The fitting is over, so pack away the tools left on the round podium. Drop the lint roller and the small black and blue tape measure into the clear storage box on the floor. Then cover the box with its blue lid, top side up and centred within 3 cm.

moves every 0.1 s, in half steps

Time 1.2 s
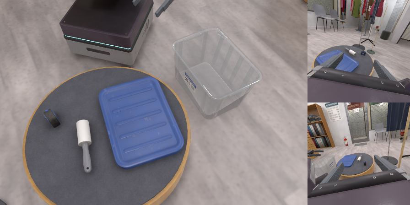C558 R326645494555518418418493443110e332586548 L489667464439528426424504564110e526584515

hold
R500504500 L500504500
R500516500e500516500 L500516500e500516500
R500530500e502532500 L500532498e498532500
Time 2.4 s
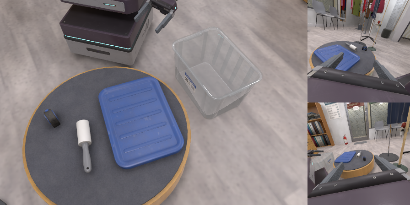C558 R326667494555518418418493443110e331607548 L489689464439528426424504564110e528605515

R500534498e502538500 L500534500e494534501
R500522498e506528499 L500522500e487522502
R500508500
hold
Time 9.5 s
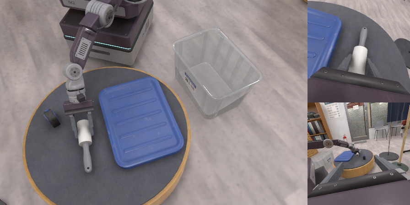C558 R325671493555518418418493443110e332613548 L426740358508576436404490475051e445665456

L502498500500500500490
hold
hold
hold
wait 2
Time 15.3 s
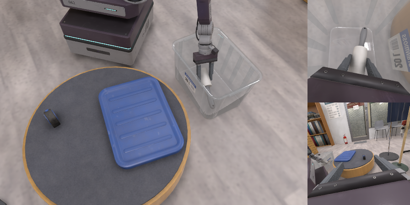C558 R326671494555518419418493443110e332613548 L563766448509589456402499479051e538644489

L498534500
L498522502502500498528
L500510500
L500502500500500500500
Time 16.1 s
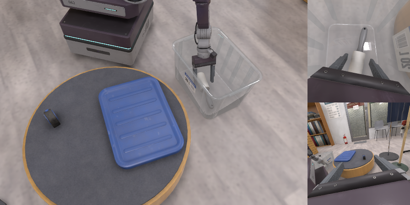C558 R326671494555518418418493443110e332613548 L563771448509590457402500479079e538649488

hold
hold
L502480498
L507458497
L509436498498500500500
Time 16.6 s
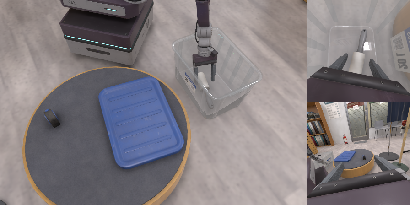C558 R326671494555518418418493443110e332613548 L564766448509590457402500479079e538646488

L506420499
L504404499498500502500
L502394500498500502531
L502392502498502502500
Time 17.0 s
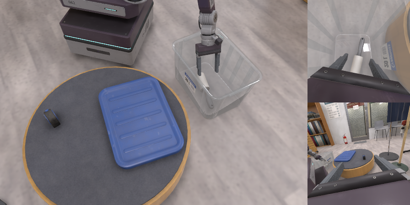C558 R326671494555518418418493443110e332613548 L565750448510589455402500478079e533629491

L500392502498502502500
L497392504
L493392505500502500500
L483394505500504500500
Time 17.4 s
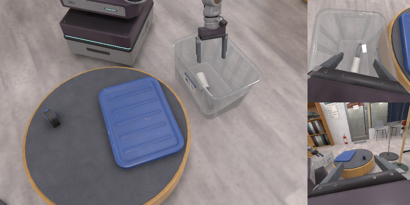C558 R326671494555518418418493443110e332613548 L565723449509588454402500479110e523612497

L471398502500506500500
L451412492500510500500
L427432477498514500500
L409458465494518501500
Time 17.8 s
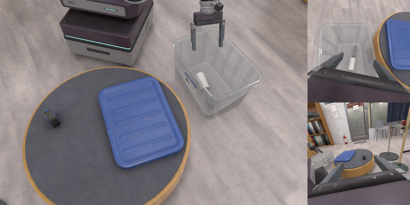C558 R326671494555518418418493443110e332613548 L554704447508588453401501486110e509600502

L400478458492522500500
L397492455491522502500
L397500455491522502500
L396506459491522502500
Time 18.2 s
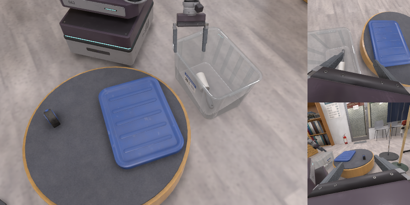C558 R326671494555518418418493443110e332613548 L533702438500585447400501501110e500596501

L394508460492522500500
L394510460492522500500
L394510460493522503500
L394510460493522503500
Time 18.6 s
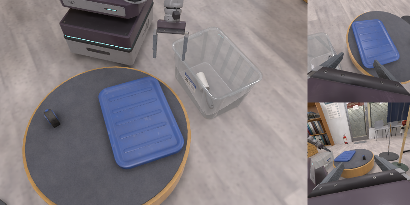C558 R325671494555518418418493443110e332613548 L511704429492582444401501516110e494595497

L394510460491522502500
L393510462491522504500
L393510462493522505500
L394510460493522503500
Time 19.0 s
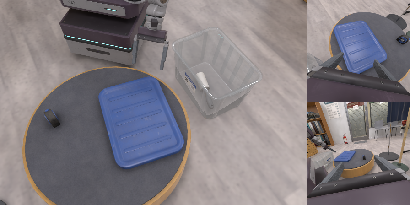C558 R325671494555518418418493443110e332613548 L488706421482579442405501531110e488597490

L394510460491522502500
L396510461491522504500
L396510459493522505500
L394510458493522505500
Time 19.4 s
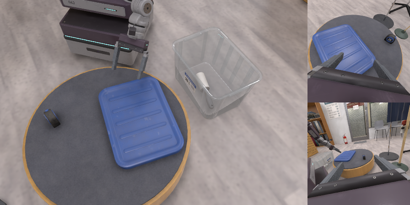C558 R325671494555518418418493443110e332613548 L466708412472576441411502545110e481600482

L394508460491522506500
L394508460493522507500
L394508460493522507500
L394508460493522507500
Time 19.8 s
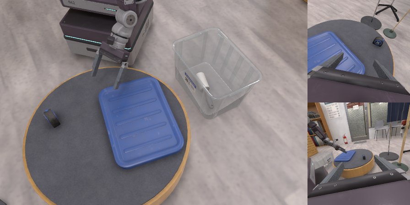C558 R325671493555518418418493443110e332613548 L443710404460572443419501558110e472606474

L395510463495522507500
L395514463495520507500
L396518461495518507500
L398524459495518507500
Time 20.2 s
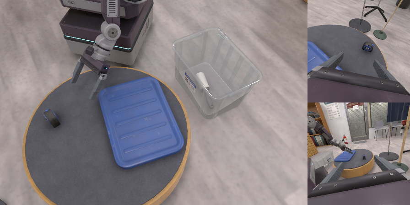C558 R325671493555518418418493443110e332613548 L421714395450568447428500569110e463615467

L404530462495516507500
L417532467495512505500
L430532472497510504500
L447528479497508504500
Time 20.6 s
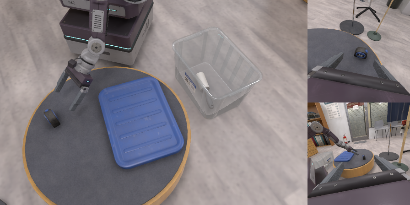C558 R325671493555518418418493443110e332613548 L402721388443566451435500576110e455627460

L464520487
L481510494
L493502496
hold
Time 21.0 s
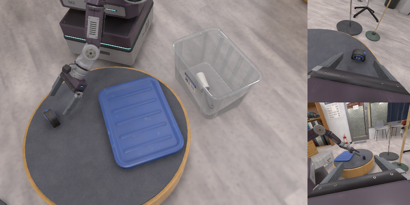C558 R325671493555518418418493443110e332613548 L397724386441565452437500577110e452632459

hold
L495508495
L488520487
L479534482
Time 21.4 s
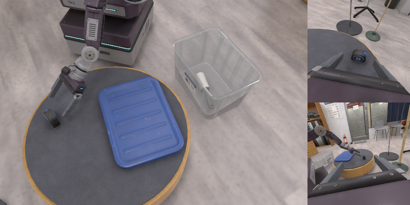C558 R325671493555518418418493443110e332613548 L396726385441565452437500577110e452635458

L474542478
L472542478
L473538480
L479530482
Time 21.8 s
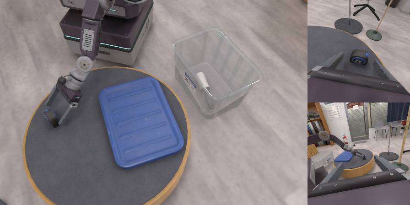C558 R325671493555518418418493443110e332613548 L390735381441565452437500577110e448646456

L485524485
L488516489
L491510494
L496504497
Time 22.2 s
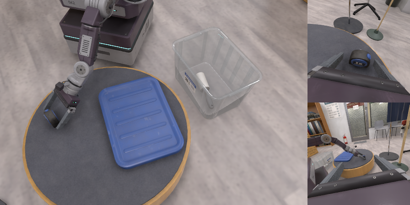C558 R325671493555518418418493443110e332613548 L388739378441565452437500577110e447653455

hold
hold
L500498500500500500460
L500498500500500500460
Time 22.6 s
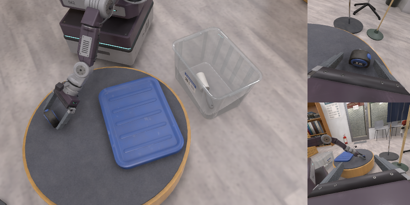C558 R325671493555518418418493443110e332613548 L387740378441565452437500577110e447654455

L500498500500500500460
L500498500500500502460
L502498500500500502460
L502498500500500500490
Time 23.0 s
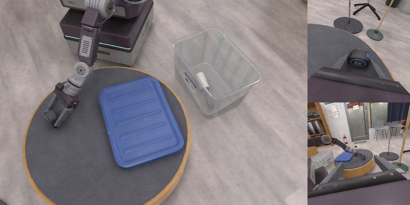C558 R325671493555518418418493443110e332613548 L387740378441564452437500577071e447654455

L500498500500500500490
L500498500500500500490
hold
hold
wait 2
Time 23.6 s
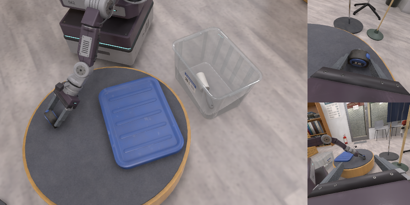C558 R325671493555518418418493443110e332613548 L387740378441565452437500577071e447654455

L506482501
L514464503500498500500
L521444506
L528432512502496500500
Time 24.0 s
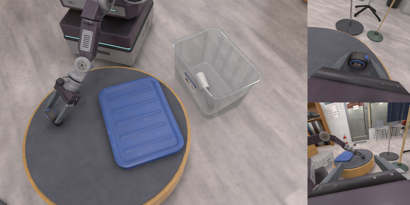C558 R325671493555518419418493443110e332613548 L391731379442565451435500576073e448646456

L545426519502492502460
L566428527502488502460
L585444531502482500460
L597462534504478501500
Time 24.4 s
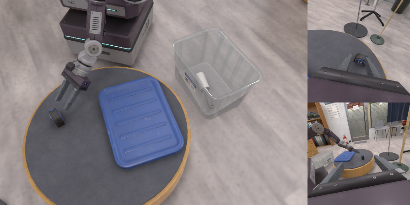C558 R325671494555518419418493443110e332613548 L406718384447564445427499569034e454627460

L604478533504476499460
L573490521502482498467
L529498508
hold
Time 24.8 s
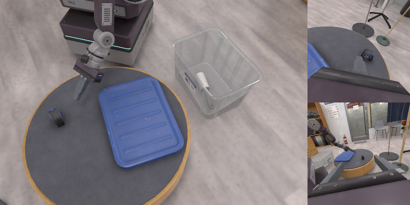C558 R325671493555518418418493443110e332613548 L418716388453565441421498561000e460619464

L500498500500500500540
L493500496502498500540
L479504492504496501540
L460510486508492500540
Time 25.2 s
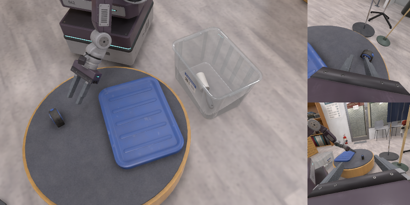C558 R325671493555518418418493443110e332613548 L415717386454566441419496559054e458620464

L443512478513488498540
L433512478513482496540
L430508484513476496530
L434502493511470496500
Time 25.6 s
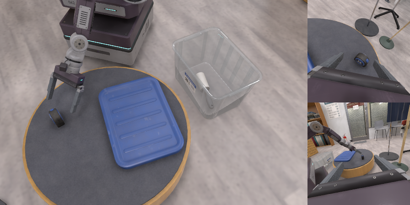C558 R325671493555518418418493443110e332613548 L400720382464573442411493546110e448626464

L443496501507466497500
L454494513503466496500
L465492520499464496500
L479494522497464495500
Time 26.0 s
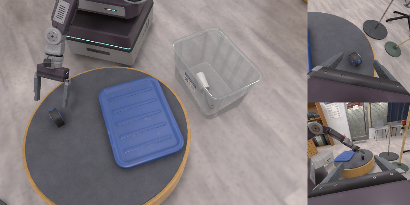C558 R325671493555518418418493443110e332613548 L391719386482575437402495521110e436630469

L491496527495464495500
L501502525493468496500
L511512518491472496500
L512516511493478496500
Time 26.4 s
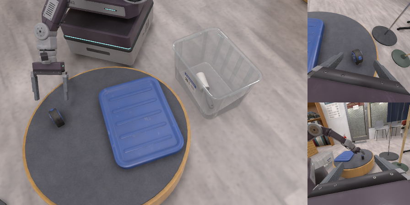C558 R325671493555518418418493443110e332613548 L392721390500572431400499499110e429633473

L511516506495486497500
L509510504496492497500
hold
L500500500
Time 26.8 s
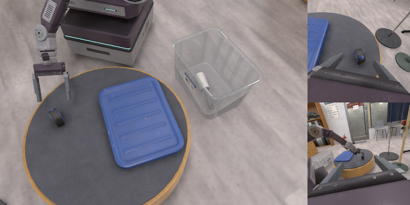C558 R325671493555518418418493443110e332613548 L393723391505571429400500494110e427636474

hold
hold
hold
L500510492
L500524482
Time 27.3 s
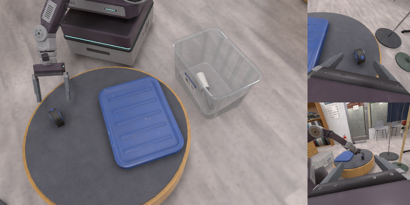C558 R325671493555518418418493443110e332613548 L393723390505571429400500494110e426637473

L500538471500498500500
L499546465
L501546465
L500542467
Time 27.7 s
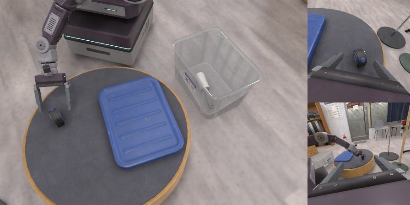C558 R325671493555518418418493443110e332613548 L393733383506571430400501493110e426650469

L501534474
L502526480
L501516486
L500510492
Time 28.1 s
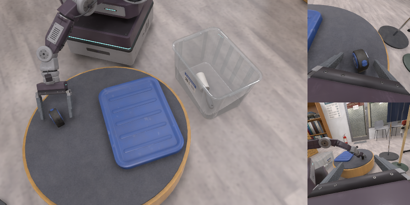C558 R325671493555518418418493443110e332613548 L393739379506571430400501493110e427660467

L499504496
L500500498
hold
L500498500500500500460
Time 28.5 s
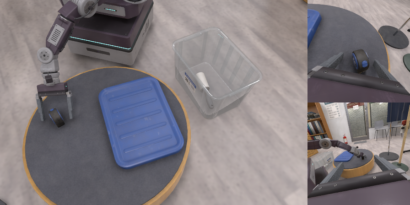C558 R325671493555518418418493443110e332613548 L393740378505571430400500493110e427661467

L500498500500500500460
L500498500500500502460
L502498500500500502460
L502498500500500500460
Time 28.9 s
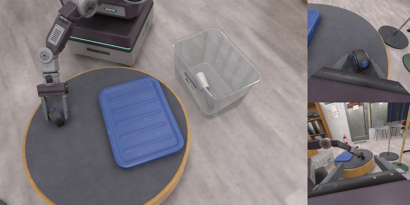C558 R325671493555518418418493443110e332613548 L393740378505571429400500493058e427661467

L502498500500500500460
L500498502500500500468
hold
hold
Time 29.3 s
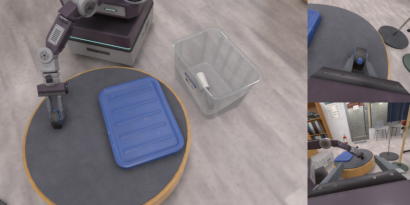C558 R325671493555518418418493443110e332613548 L393740378505571429400500493032e427661467

hold
L504482501
L506462499
L513440498500498500500
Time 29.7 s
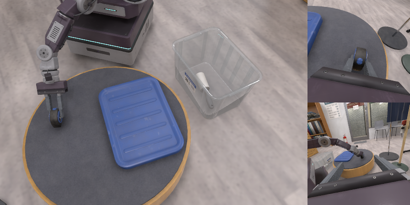C558 R325671493555518419418493443110e332613548 L394735378505571430400500493032e427657467

L522430500
L544422495502496500500
L564424486504494499500
L582438478504494499500
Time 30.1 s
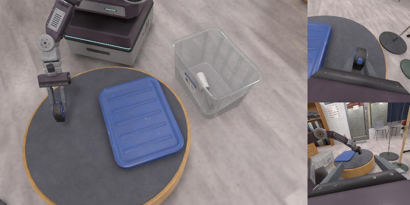C558 R325671493555518419418493443110e332613548 L404720376507572431400500490032e432640467

L595454472504494501500
L602468469504492501500
L604476470504492501500
L605482474504492501500
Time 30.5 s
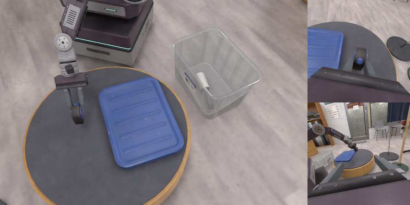C558 R325671493555518419418493443110e332613548 L426714370510575434401500485032e444631463

L607482477502492500500
L610484481502492500500
L609486485502492500500
L608486489502492500500
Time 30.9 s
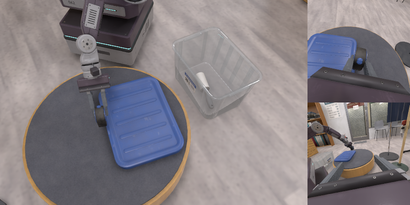C558 R325671493555518419418493443110e332613548 L450712366513576436402499480032e455626461

L609486493502492500500
L610484500500492500500
L609486504500490500500
L611486508500490502500
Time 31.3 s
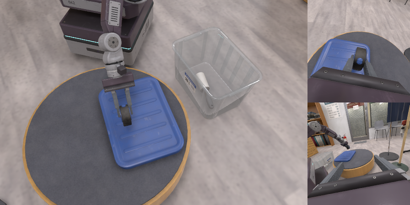C558 R325671493555518419418493443110e332613548 L473709366516577438404499474032e467622461

L610486512500492502500
L609486518500492500500
L608488522498490500500
L607488528498490500500
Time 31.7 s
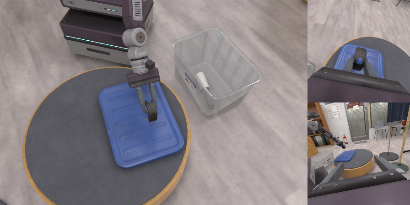C558 R325671493555518419418493443110e332613548 L497707370519576438405498468032e479618463

L604486531498490500500
L603488535500490500500
L602488539498490500500
L601490545498488500500
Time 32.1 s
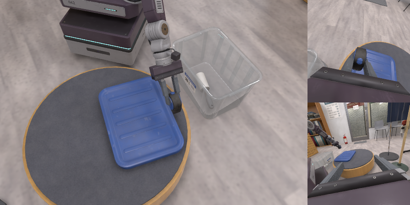C558 R325671493555518419418493443110e332613548 L519706378523576439408497461032e489615467

L600488549498488498500
L597490554498488498500
L595490558498488500500
L592490561498488498500
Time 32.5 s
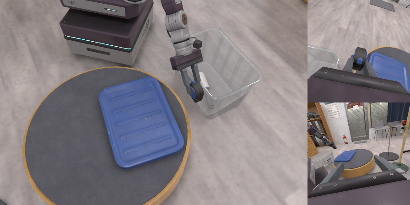C558 R325671493555518419418493443110e332613548 L540704390529575440412497453032e498612473

L589492567498488498500
L586492570496488497500
L583494574497488495500
L580496579499486496500
